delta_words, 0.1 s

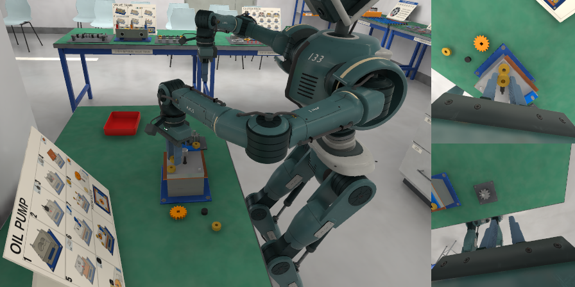R -27 379 1114, 1 100 0, -14 0 99, 26. L -101 498 719, -1 100 1, -66 -1 75, 24. Base. Camera 638, 2 52 85, 100 -4 0

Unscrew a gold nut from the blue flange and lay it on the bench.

R right 0 L right 13 down 8 near 53 tipnear 1 cw 25 close 24 B500500500
